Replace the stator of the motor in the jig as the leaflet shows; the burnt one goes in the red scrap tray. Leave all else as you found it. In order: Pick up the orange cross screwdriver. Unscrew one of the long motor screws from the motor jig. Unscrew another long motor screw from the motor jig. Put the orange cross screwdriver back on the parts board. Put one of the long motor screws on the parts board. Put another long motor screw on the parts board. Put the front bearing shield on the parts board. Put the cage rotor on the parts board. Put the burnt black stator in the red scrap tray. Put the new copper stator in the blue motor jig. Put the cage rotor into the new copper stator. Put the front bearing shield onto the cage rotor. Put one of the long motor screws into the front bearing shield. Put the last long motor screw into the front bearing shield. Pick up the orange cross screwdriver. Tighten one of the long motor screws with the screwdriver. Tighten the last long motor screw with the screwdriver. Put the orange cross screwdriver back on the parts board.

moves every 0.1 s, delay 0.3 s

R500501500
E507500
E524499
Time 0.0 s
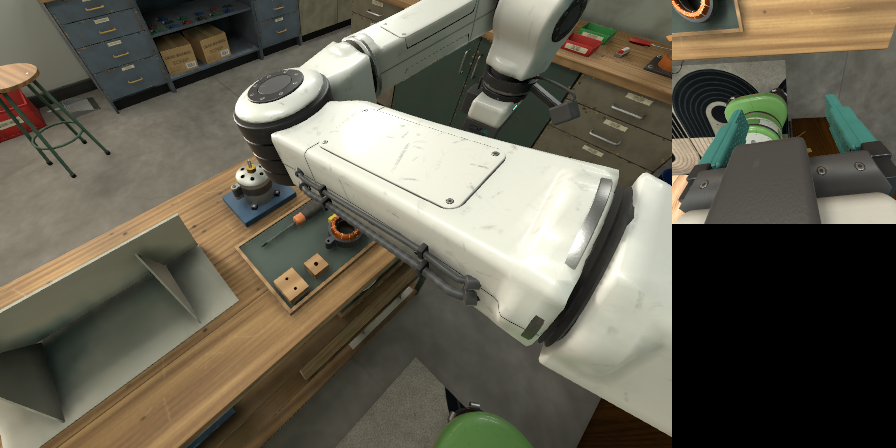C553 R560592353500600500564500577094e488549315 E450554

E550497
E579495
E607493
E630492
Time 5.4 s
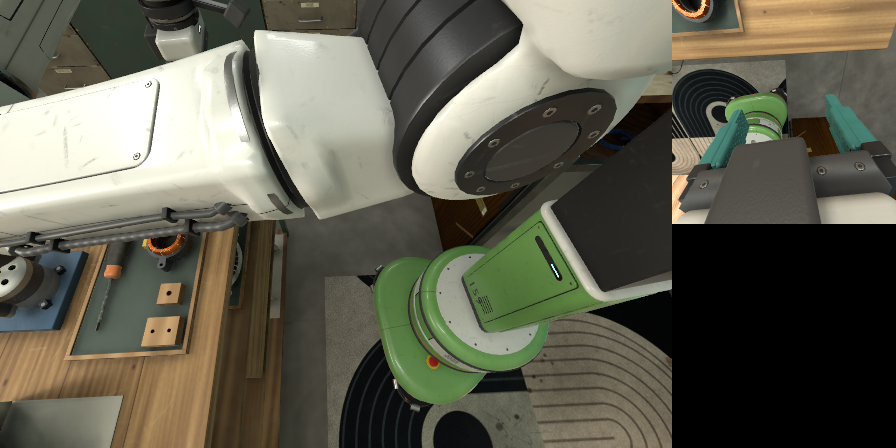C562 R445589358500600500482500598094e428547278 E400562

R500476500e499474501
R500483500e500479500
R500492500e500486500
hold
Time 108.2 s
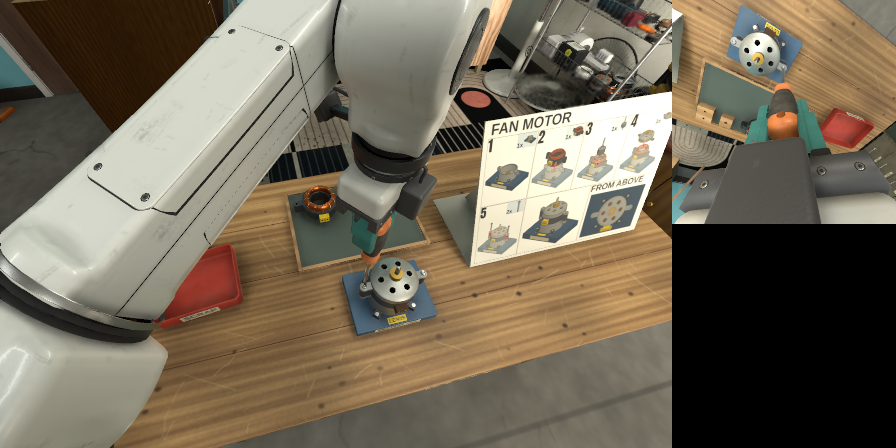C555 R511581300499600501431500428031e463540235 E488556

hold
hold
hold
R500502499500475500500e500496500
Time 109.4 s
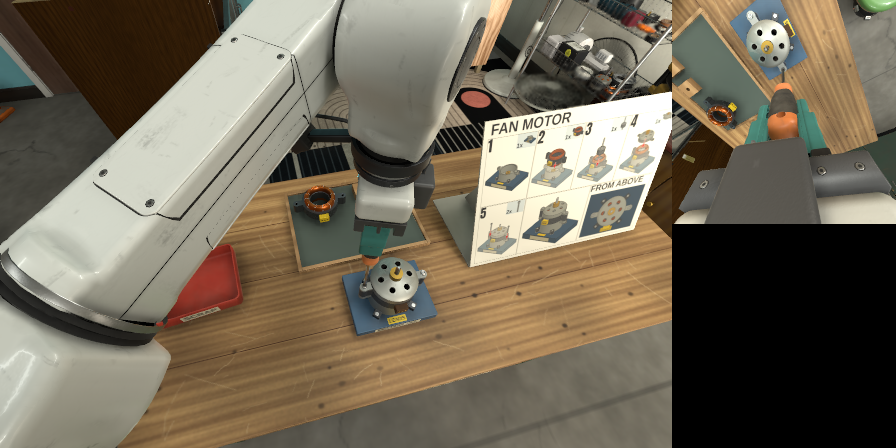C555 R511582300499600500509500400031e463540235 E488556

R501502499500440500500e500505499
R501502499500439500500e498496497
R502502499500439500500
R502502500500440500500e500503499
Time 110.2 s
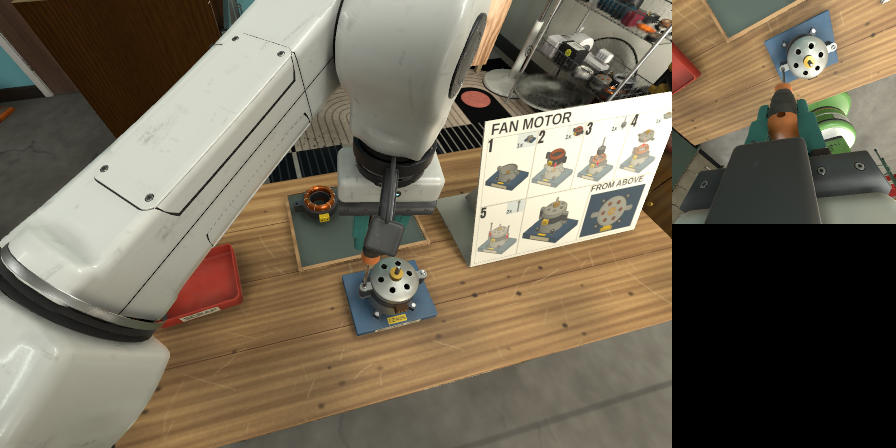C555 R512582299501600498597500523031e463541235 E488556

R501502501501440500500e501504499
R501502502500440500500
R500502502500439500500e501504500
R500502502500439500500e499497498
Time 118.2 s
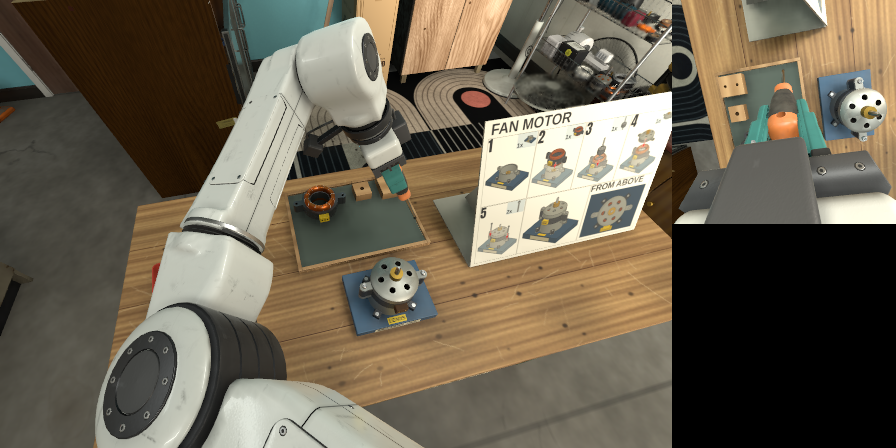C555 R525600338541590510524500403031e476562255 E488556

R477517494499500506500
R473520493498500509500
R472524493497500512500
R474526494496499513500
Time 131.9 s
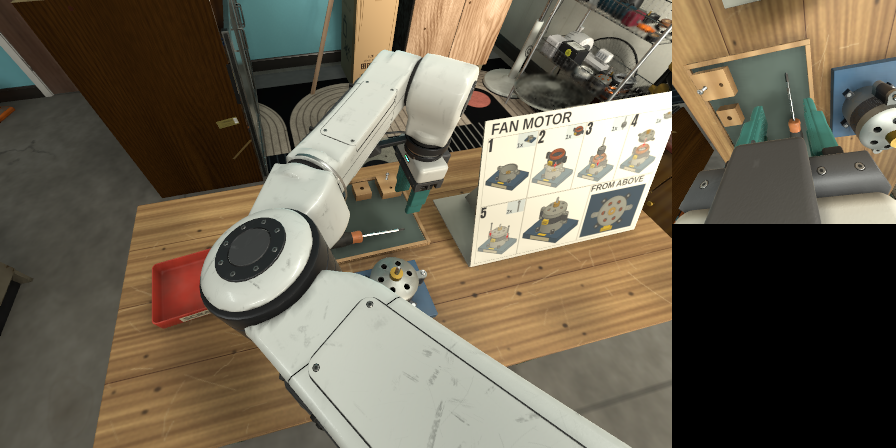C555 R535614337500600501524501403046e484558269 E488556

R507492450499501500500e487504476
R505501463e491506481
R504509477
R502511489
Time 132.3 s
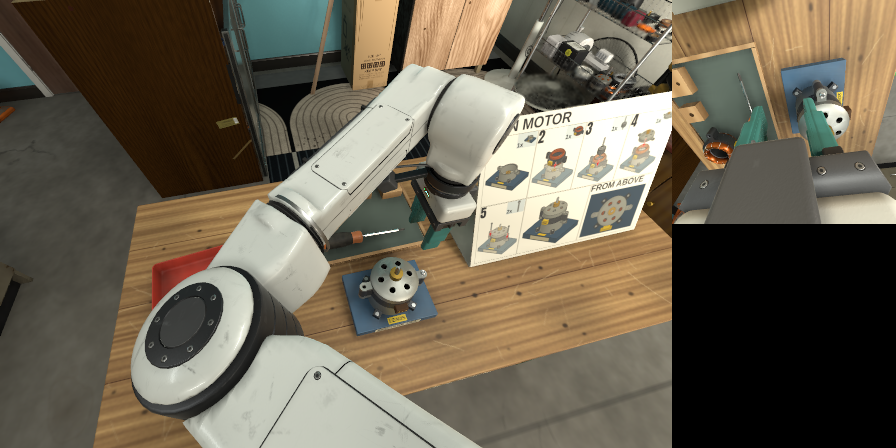C555 R539609315500600501524501403046e477559258 E488556

R501508497
hold
R500501500
hold
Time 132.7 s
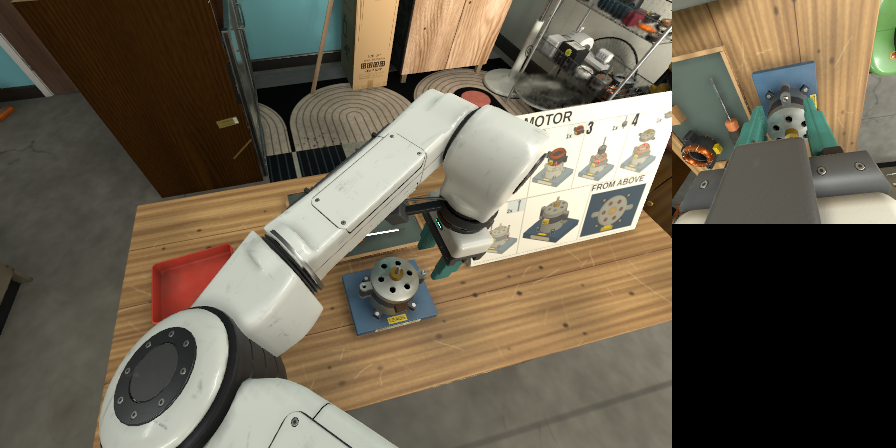C555 R540611306500600501523501403046e476562254 E488556

hold
R500512500500500500474
R500524500
R500524500
R500516500
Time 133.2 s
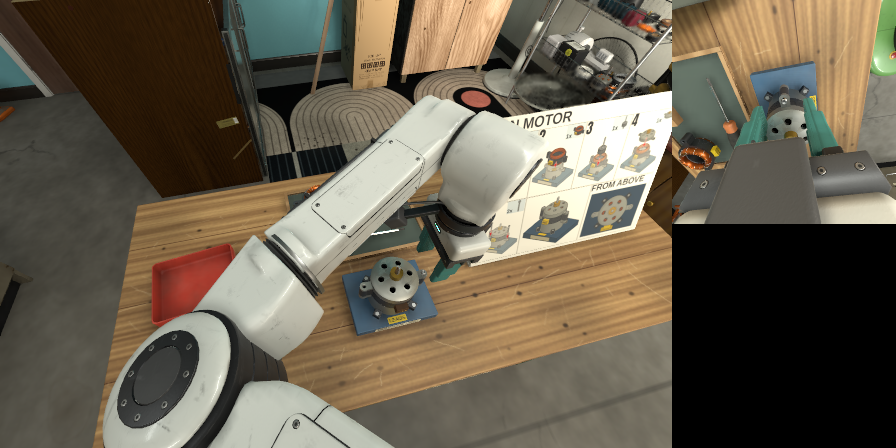C555 R540613306500600500523501403046e476563254 E488556

R499508500
hold
R500499500
R501499500500500500480
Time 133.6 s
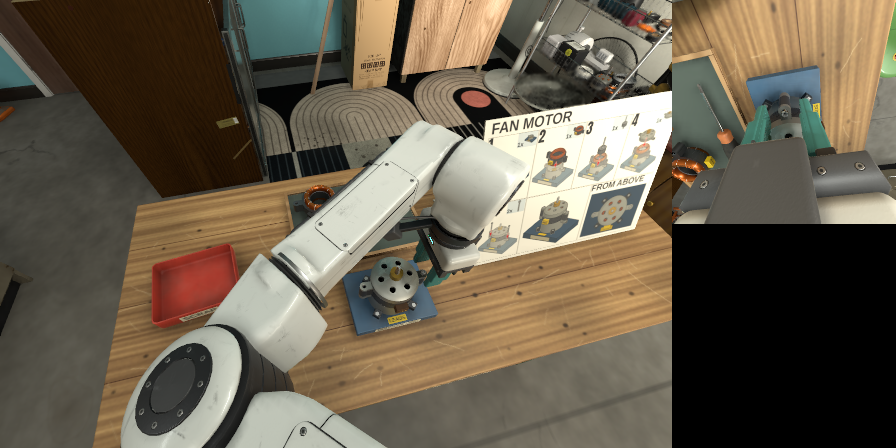C555 R540621306500600500523500403032e477567252 E488556

hold
hold
hold
hold
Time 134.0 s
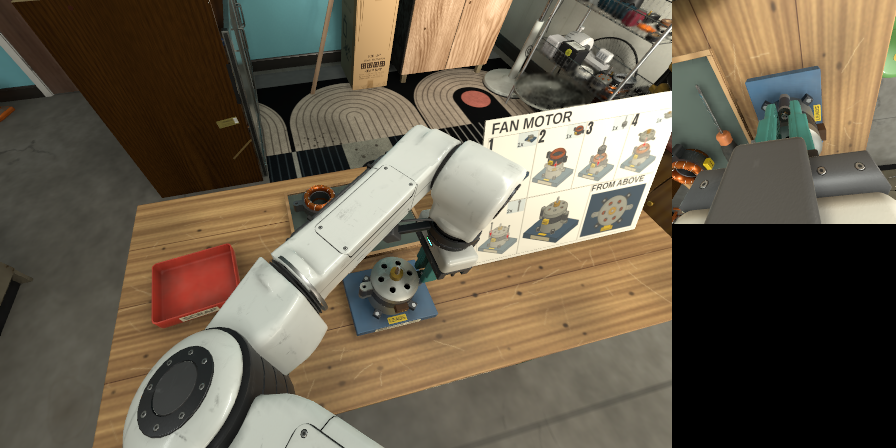C555 R540622306500600500523500403009e477567252 E488556

hold
R500490500
R500480500
R500474500
R500474500
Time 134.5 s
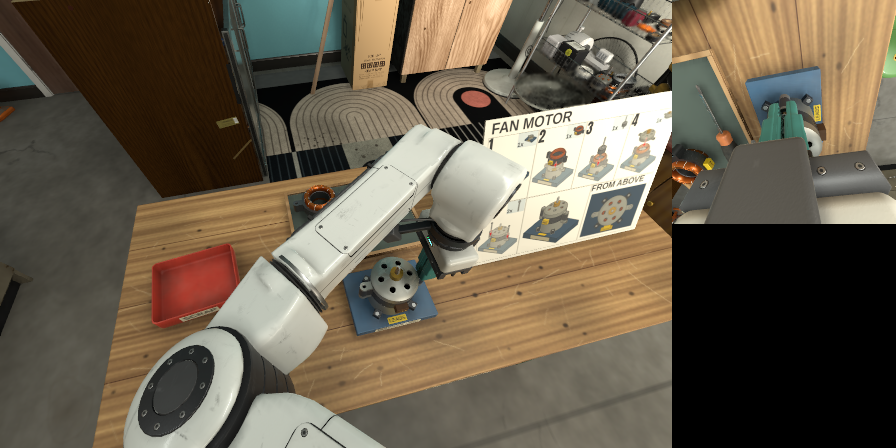C555 R540620306500600500523500403008e477566252 E488556

R500470504e496478510
R499469511e495465516
R497484529e502472522
R496502546e512489526
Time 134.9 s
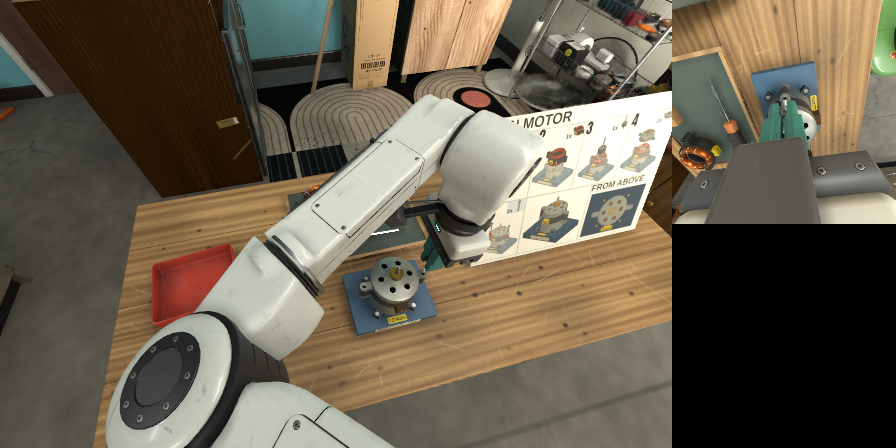C555 R540611306500600500523501403008e476563254 E488556

R496511554e518498528
R496513555e520500528
R495513556501499500500e522499529
R495514556e525499530
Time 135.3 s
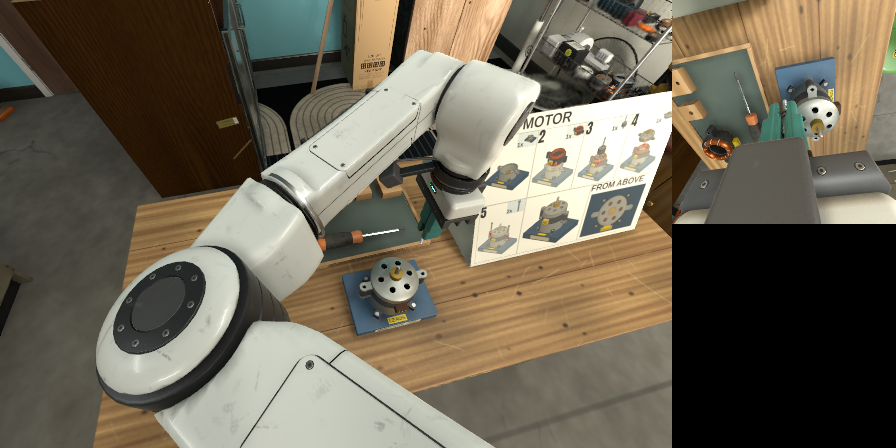C555 R538606320500600499523500403008e477553263 E488556

R495513556e528500530
R496513556e532503530
R495513555
R495514553
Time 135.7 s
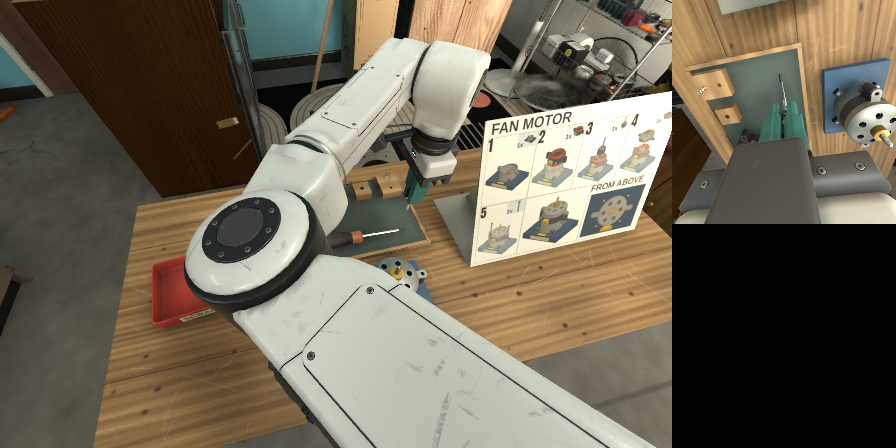C555 R536612344500600499524499403008e487552275 E488556

R496517541
R498520526
R498517512
R499513504
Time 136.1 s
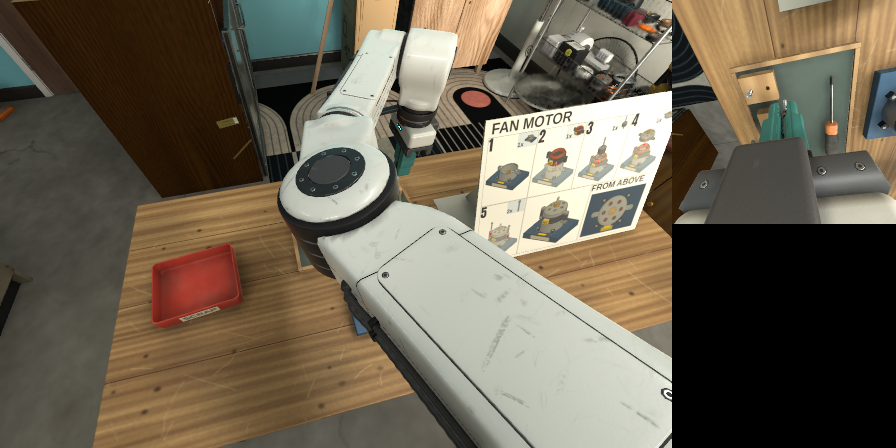C555 R534618367500600499524499403008e505552291 E488556

hold
hold
hold
R500500500
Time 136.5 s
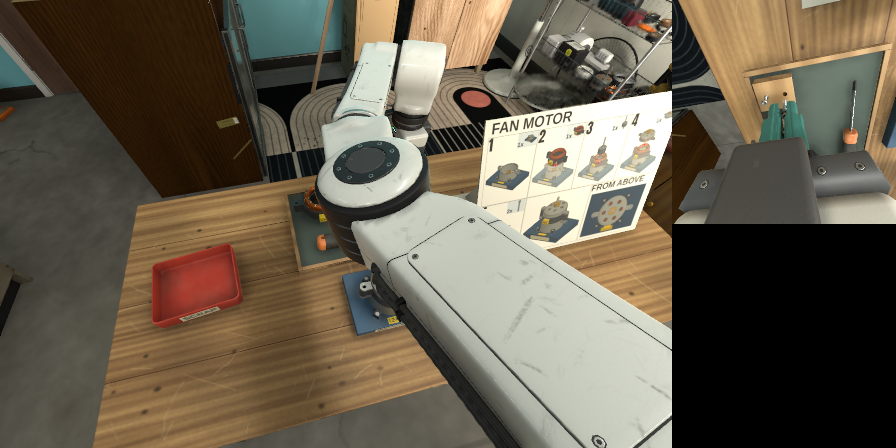C555 R534623371500600500524500403008e509554292 E488556

R500502500
R500505500
R500506499
R500506499
R500506499
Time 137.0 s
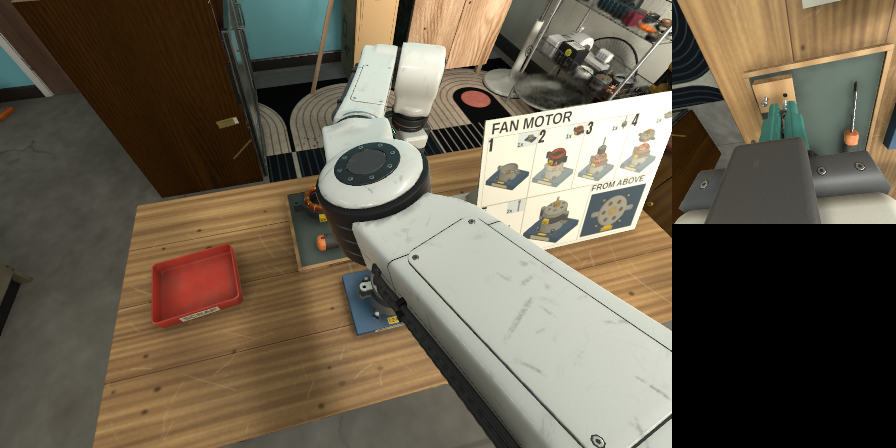C555 R534624371500600500524500403008e509554292 E488556

R500506500
R500505500
R500505500
R500505500
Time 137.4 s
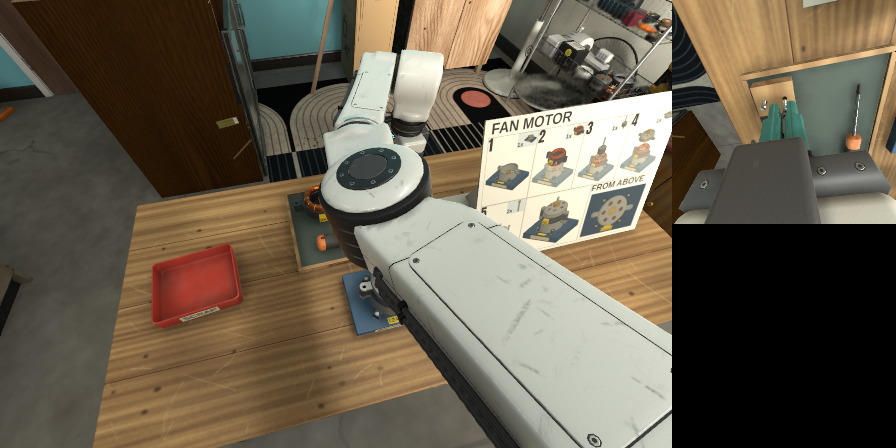C555 R534627371500600500524500403008e510556292 E488556

R500506500
R500506500500499500500
R500506500
R500505500
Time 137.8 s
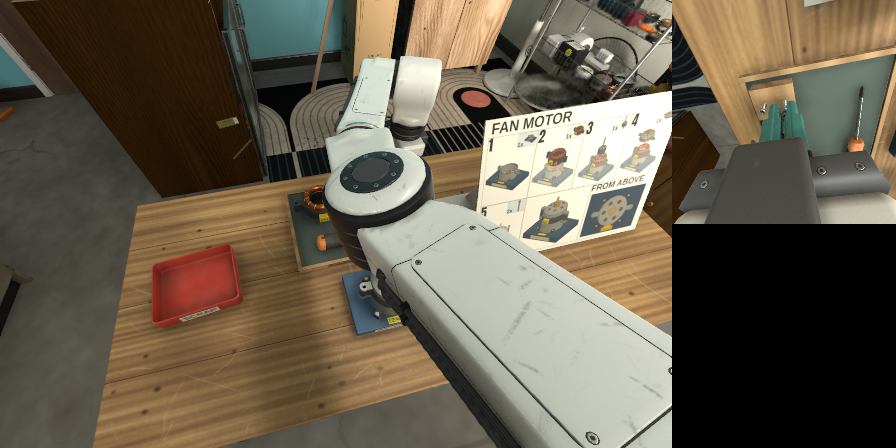C555 R534630371500600500524500403008e511557292 E488556

R501505499
R501505499
R501506500
R500505500
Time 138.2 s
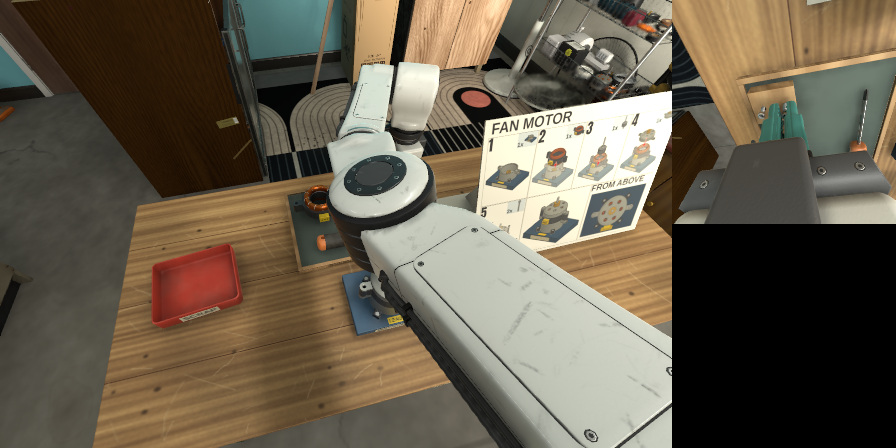C555 R534632371500600500525500403008e512558292 E488556

hold
R500500500
hold
hold
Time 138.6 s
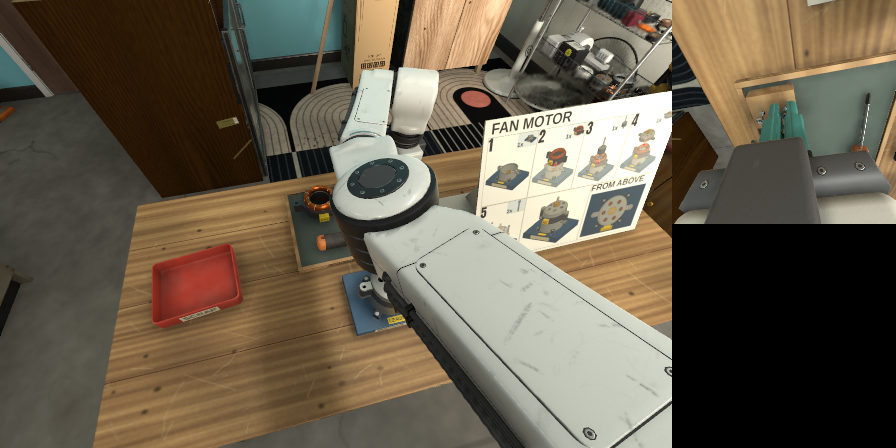C555 R534634371500600500525500403008e512559292 E488556

hold
hold
hold
R499500500500500500512
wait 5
R501496500
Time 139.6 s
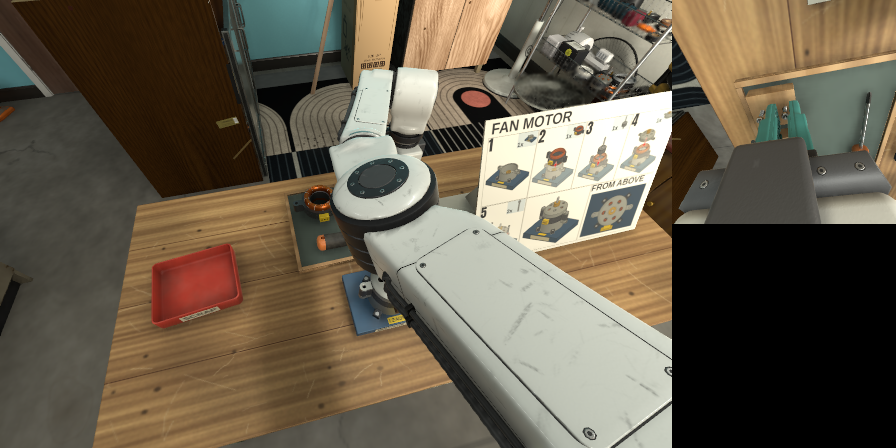C555 R534634371500600500525500403018e512559292 E488556

R500482499
R499469495500500500524
R497466480
R495471464
R493477453e456500467
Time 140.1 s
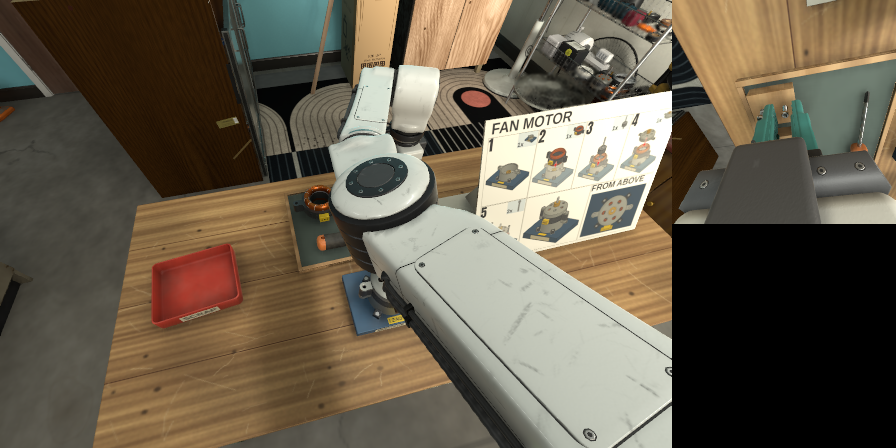C555 R534631371500600500525500403020e511558292 E488556

R494481448499501499500e459501465
R494483446e463501464
R493483447
R493483447499500500500
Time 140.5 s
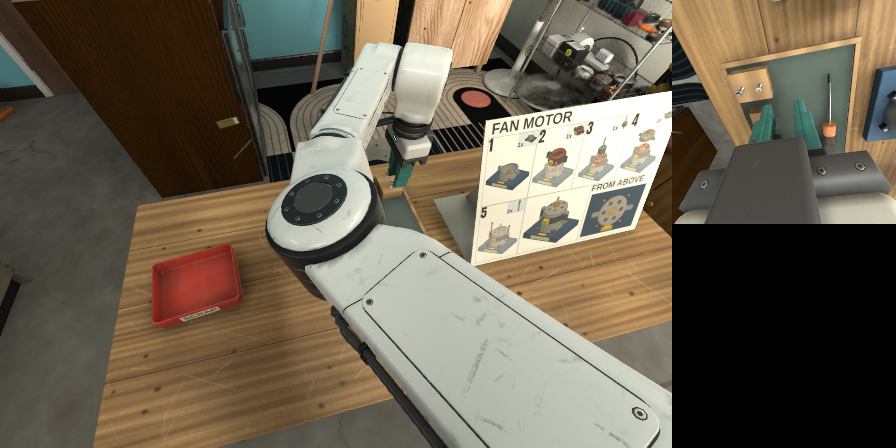C555 R532618355500600501525501403034e492556279 E488556

R493483447
R493482447
R493482447499501500500e477497464
R494483447e478492464
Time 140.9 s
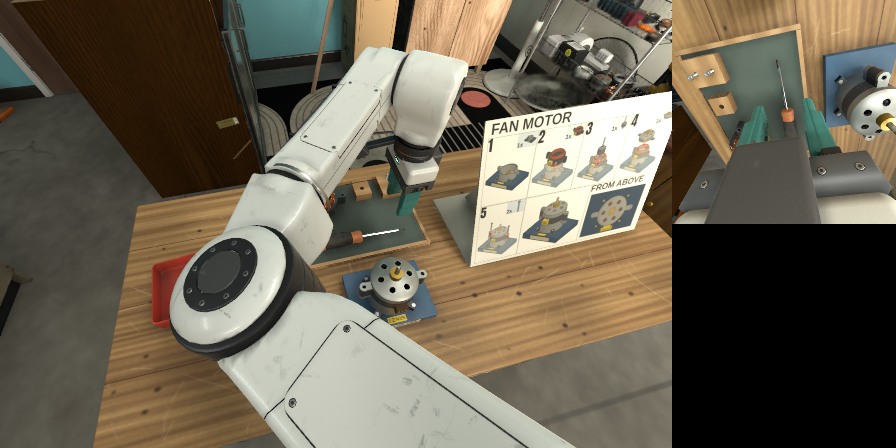C555 R529612336500600501524501403044e482557268 E488556

R494486450e478481466
R495495462e484485473
R497505475
R499510489
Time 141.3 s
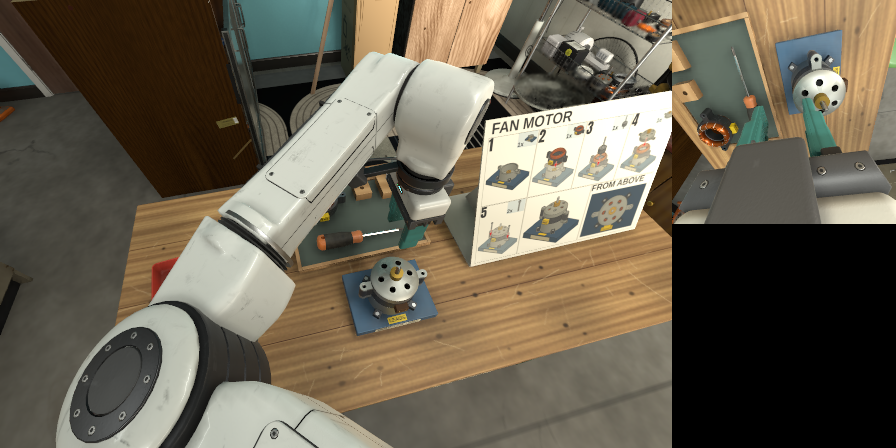C555 R527604314500600501524501403044e473556252 E488556

R500508496
R500505500
hold
R500500500
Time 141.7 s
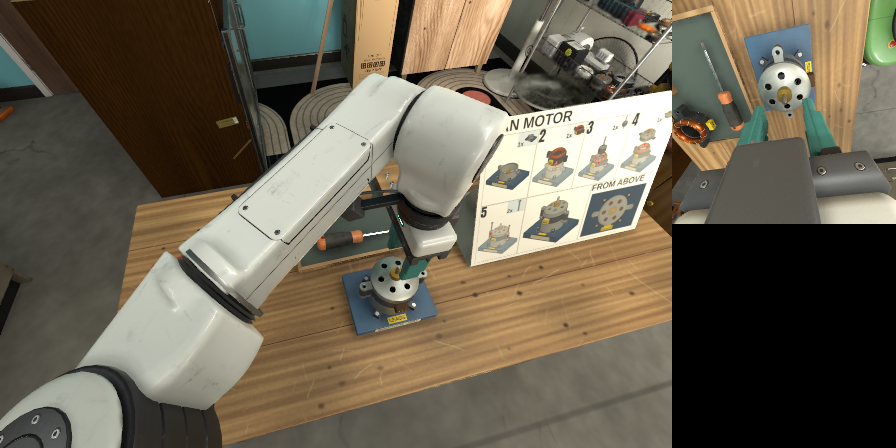C555 R525604303500600500524500403044e468553243 E488556

hold
hold
R500506500
R500515500
R500521500
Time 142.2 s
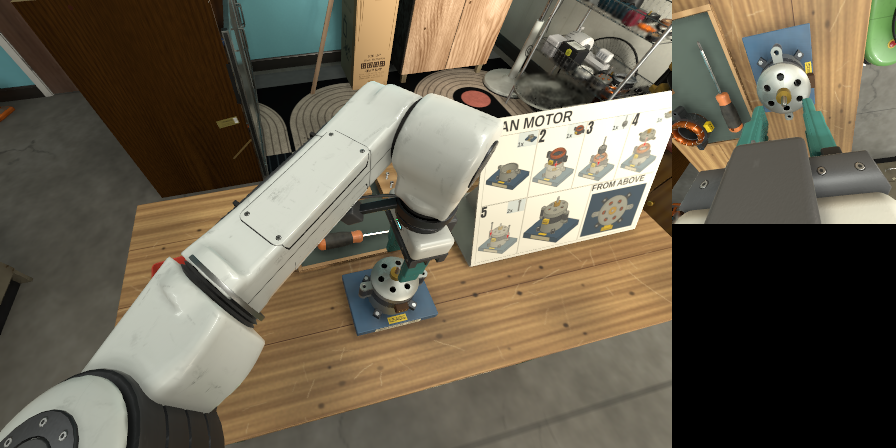C555 R525606303500600500523500403044e468554243 E488556

R500522500
R500518500
R500512500
R500506500
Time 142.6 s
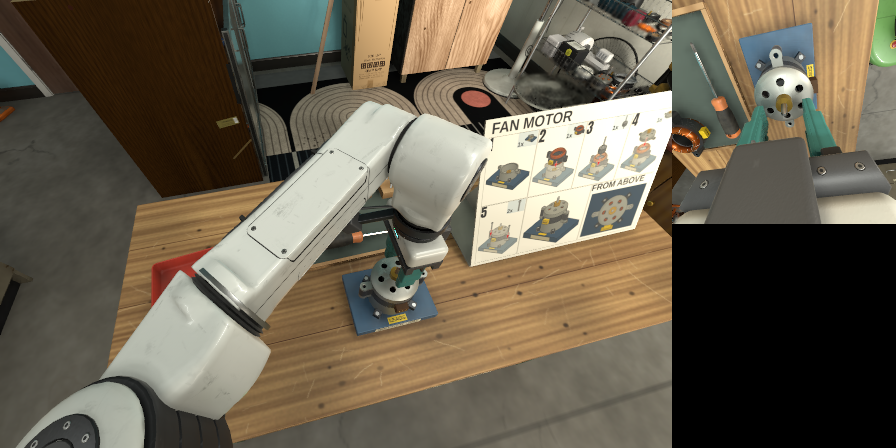C555 R525612303500600500523500403044e469557242 E488556

hold
hold
R500500499500500500460
R501500499500500500460
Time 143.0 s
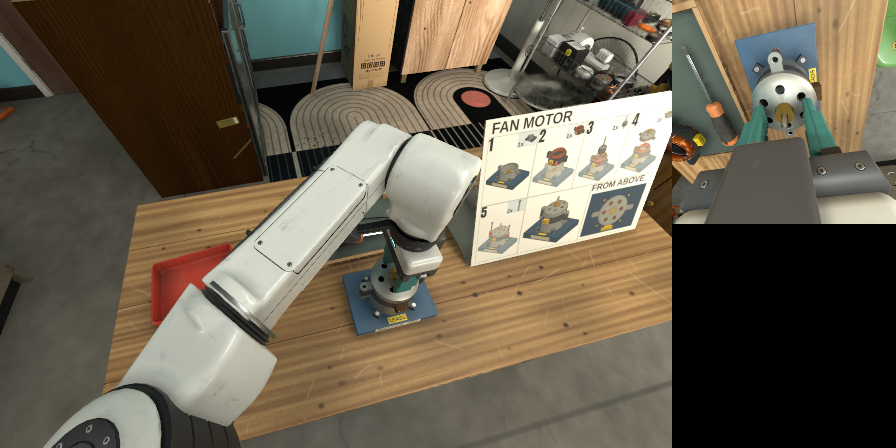C555 R525617303500600500523500403044e470560241 E488556

R501500500500500500460
hold
hold
R500499500500500500462
hold
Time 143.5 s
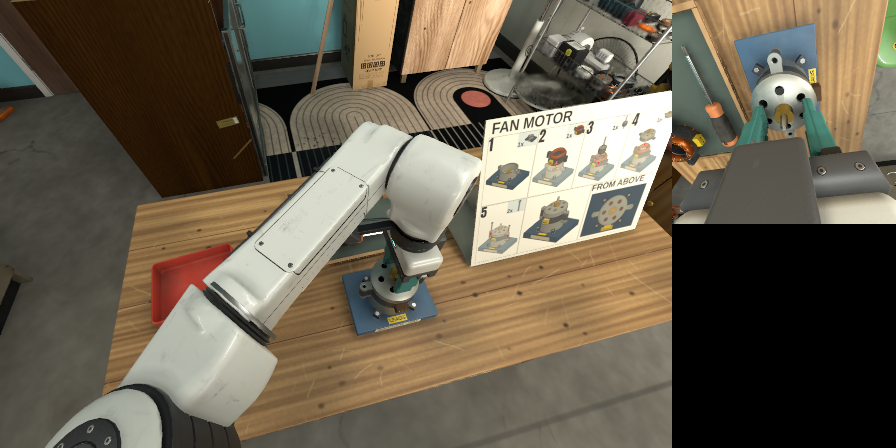C555 R525617303500600500523500403042e470560241 E488556

hold
hold
hold
hold
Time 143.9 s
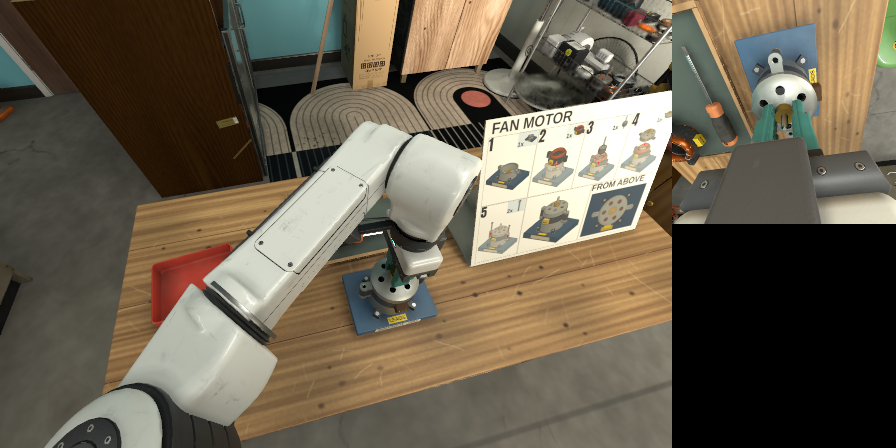C555 R525617303500600500523500403021e470560242 E488556

hold
R500488500
R500477500
R500471499
R500469499e496481505
R500462500e495477506
R500457503e495467510
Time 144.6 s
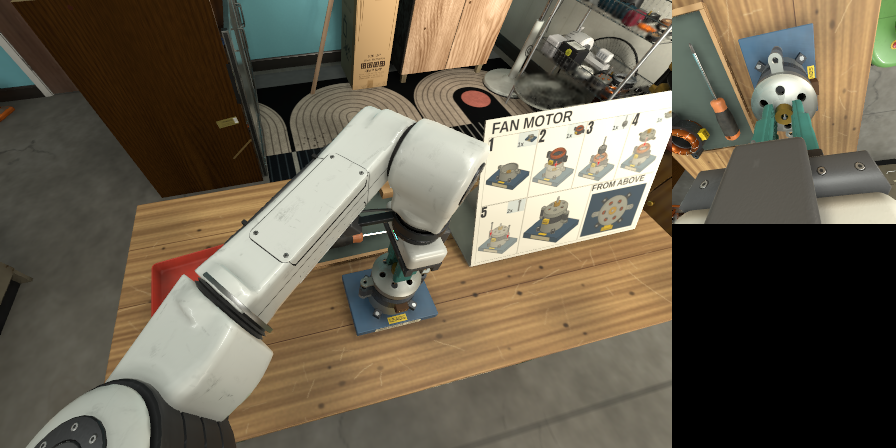C555 R525611303500600500523500403021e469558242 E488556

R501468515e498465517
R502485530e505477525
R503507540e512495530
R503522544e515509529
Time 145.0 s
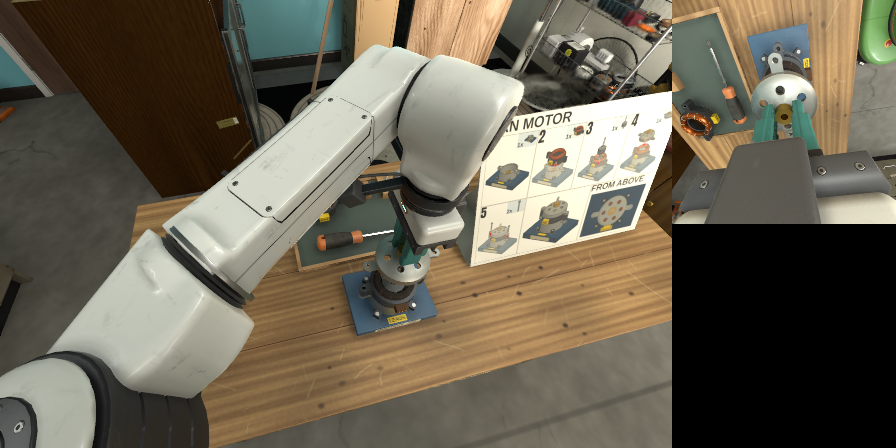C555 R525595304500600500523500403021e468548245 E488556

R502530545501499500500e518513529
R502531546e520513529
R503531546e522514529
R503531546e525518529
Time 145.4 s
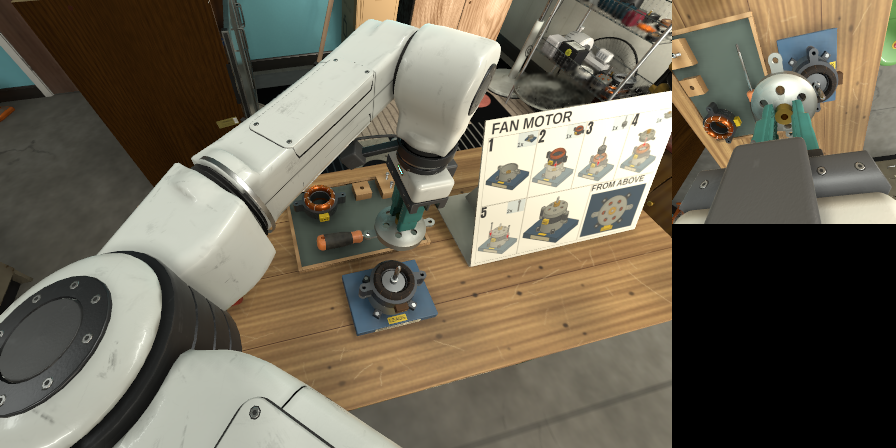C555 R526601323500600499524499403021e474545260 E488556

R502531545
R502533544501499500500
R502539534
R501543522
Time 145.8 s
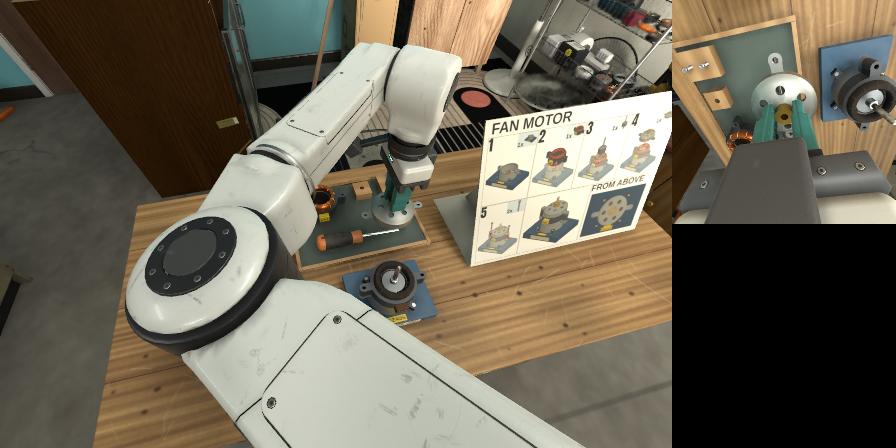C555 R527612340500600499524499403021e481550269 E488556

R500538510
R500529503
R499519499
R500512499
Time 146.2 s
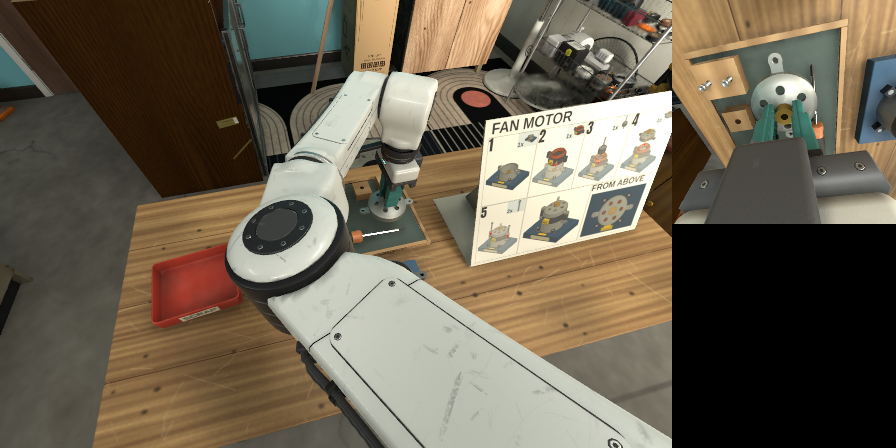C555 R528628352501600499525499403021e492557278 E488556

R500505500
hold
hold
hold
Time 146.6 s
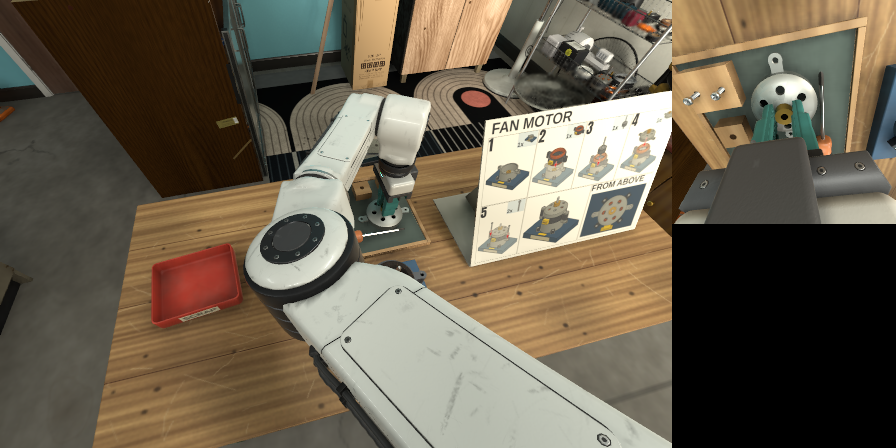C555 R528636352500600500525500403021e494562278 E488556

R500500499500500500517
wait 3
R500500500
hold
hold
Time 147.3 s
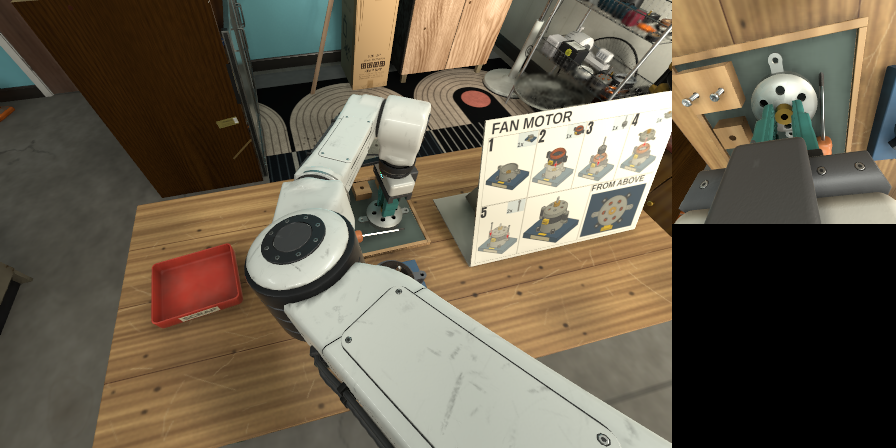C555 R528636352500600500525500403023e494562278 E488556

hold
R500492500
R500479500e495487502
R499468492e487482496
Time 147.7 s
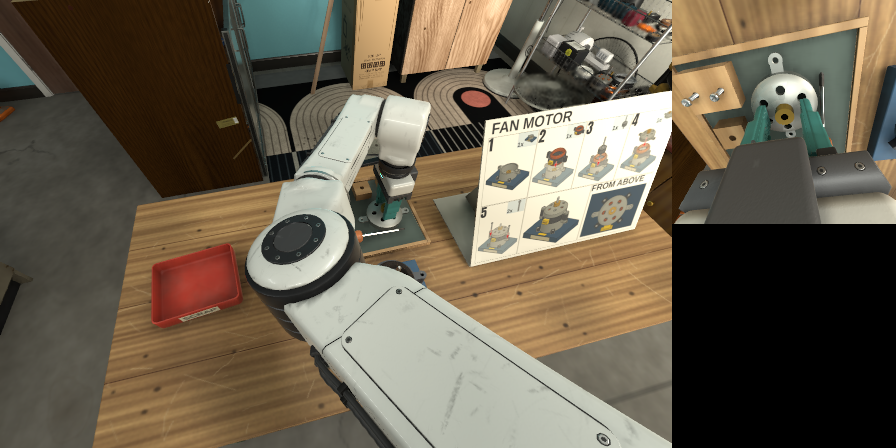C555 R528636352500600500525500403038e494562278 E488556

R498465478
R498469464
R498473457
R498476454499501500500e473492470
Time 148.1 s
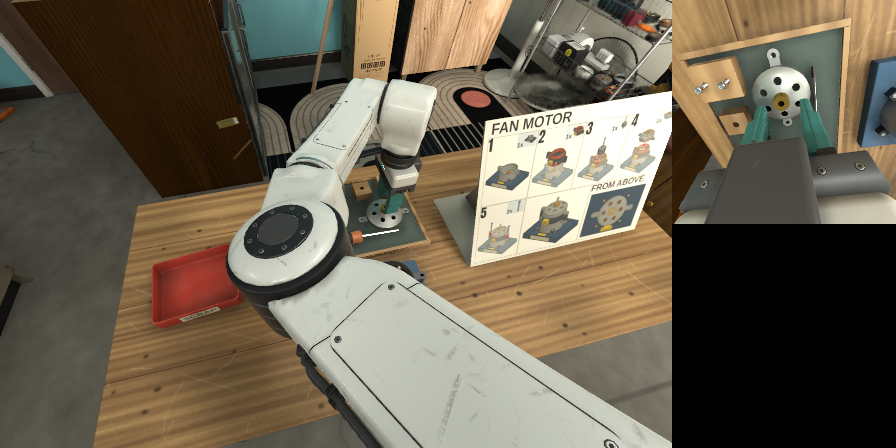C555 R527625348500600500525500403038e489557276 E488556

R497477453e475490470
R497477452
R498477452
R498477452
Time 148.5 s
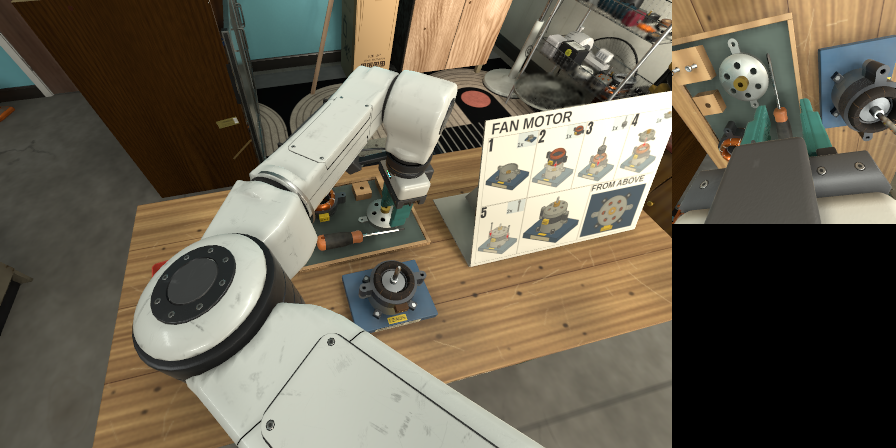C555 R527614330500600501524501403038e478553263 E488556

R498477453499501500500
R498485460
R499498473e492498481
R500507485
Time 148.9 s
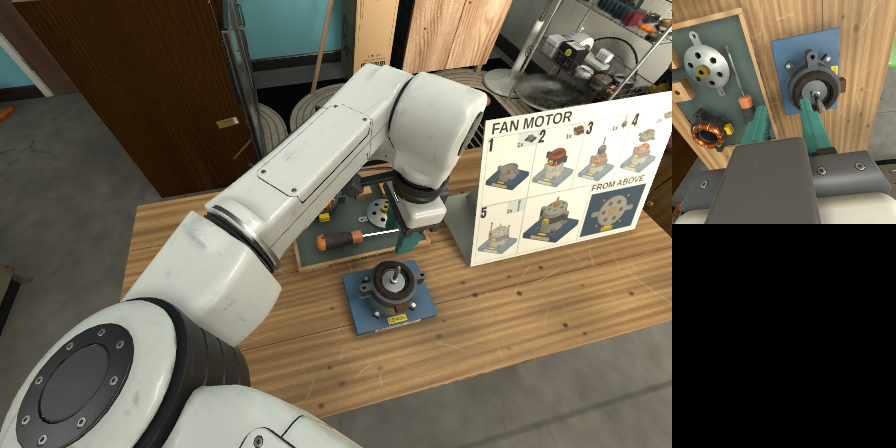C555 R526606313500600501524501403038e472551253 E488556

R500509494
R500506499
R500503500
hold
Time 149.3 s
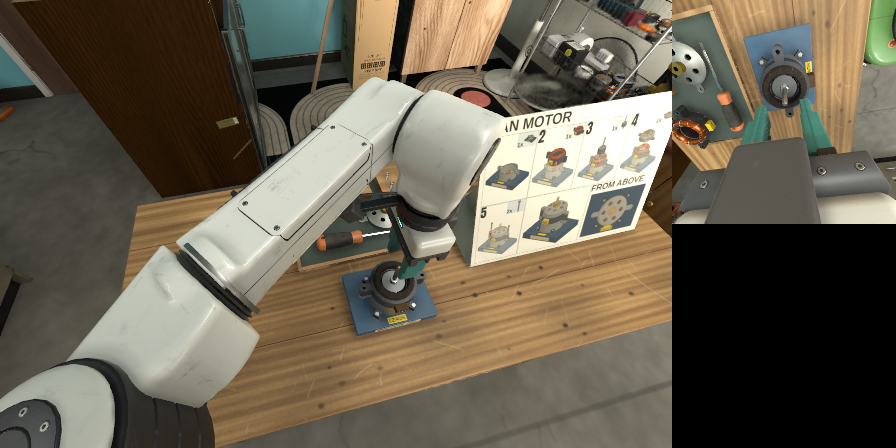C555 R525606303500600500523500403038e468551244 E488556

hold
hold
R500510500500500500482
R500520500
R500524500
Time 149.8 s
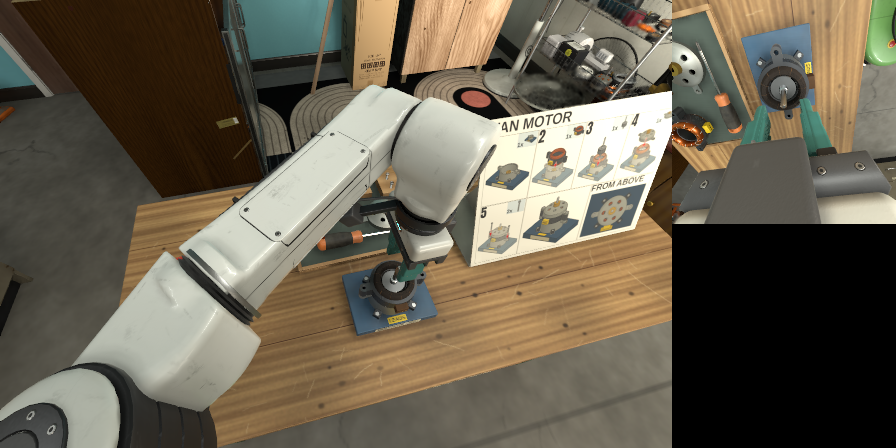C555 R525607303500600500523500403038e468552244 E488556

R500522500
R501516500
R500510500
R500504500
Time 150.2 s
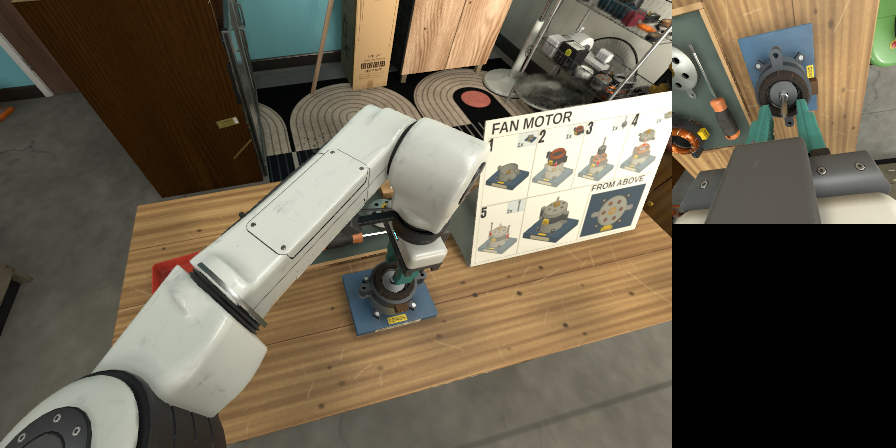C555 R525613303500600500523500403026e469555243 E488556

hold
R500500500
R500500500500500500480
hold
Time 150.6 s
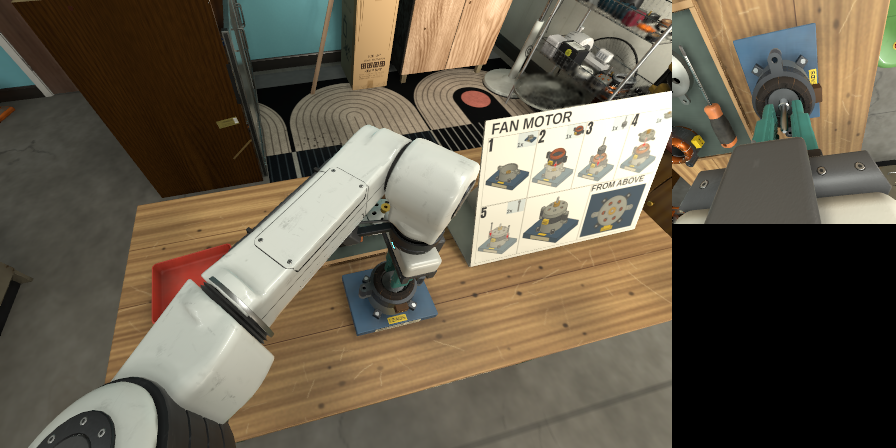C555 R525618303500600500523500403020e470558242 E488556

hold
hold
hold
hold
hold
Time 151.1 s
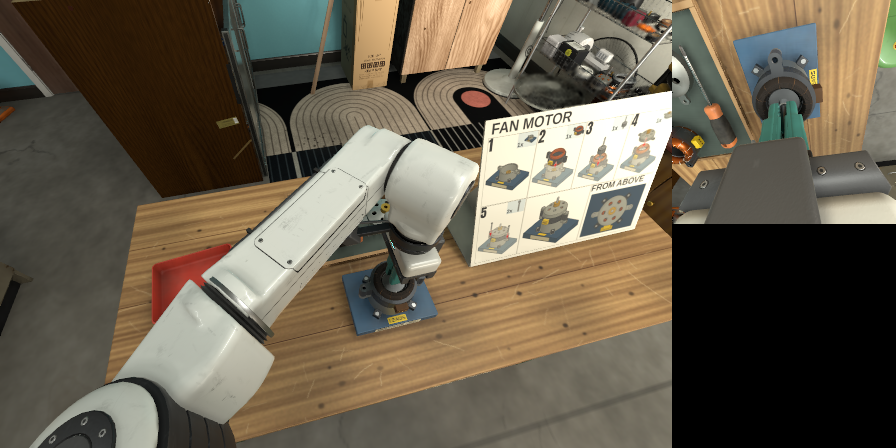C555 R525618303500600500523500403008e470558242 E488556

hold
R500488500
R500477500
R500470500
R500468499
R501466500e495481504
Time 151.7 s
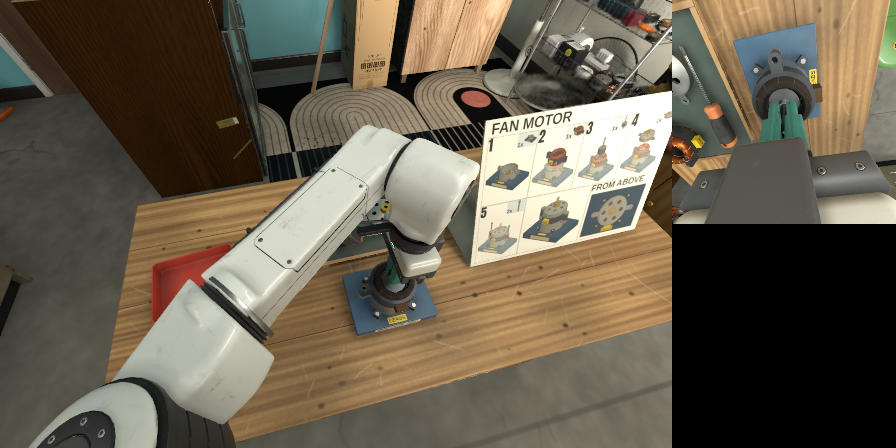C555 R525617303500600500523500403008e469557242 E488556

R500466503e497480507
R499471515e501481515
R498479530e505484523
R497493544
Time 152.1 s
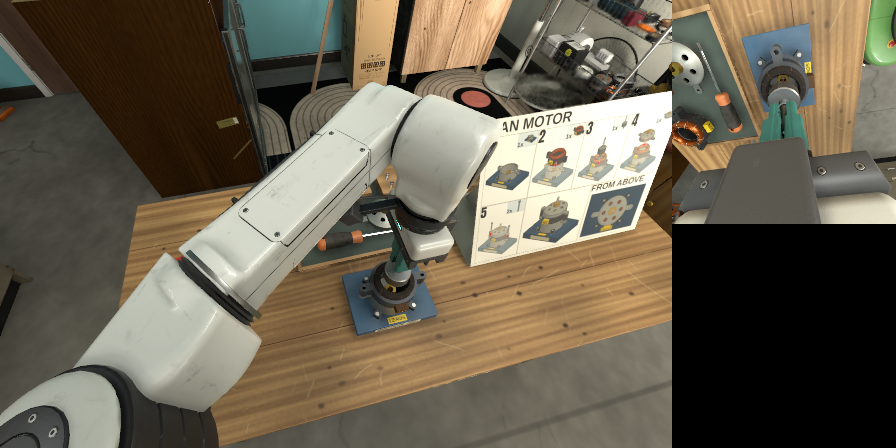C555 R525602303500600500523500403008e468549245 E488556

R496504551
R496511554
R496512554501499500500
R497512555e522499534
